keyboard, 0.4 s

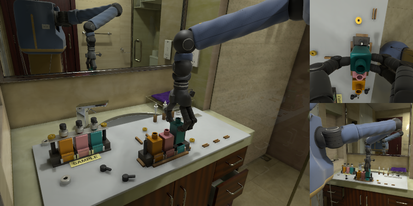R 125 413 777, 3 100 -4, 56 -5 -82, 45, tips 0 -36 161, 15 31 160, -15 31 160. Base. Camera 1348, 2 37 93, 100 -6 0

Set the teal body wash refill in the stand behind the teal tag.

> d1 f16 s1 i2 j1 x15
